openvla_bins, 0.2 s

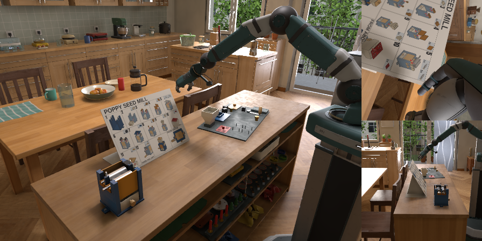R 17 -160 1336, 0 38 92, -98 18 -8, 21, tips 15 22 125, 15 72 126, 7 43 74. Base. Camera 1474, 1 -91 -42

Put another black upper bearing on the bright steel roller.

128 128 127 128 128 128 55 128 128 128 128 128 128 128 128 128 128 128 123
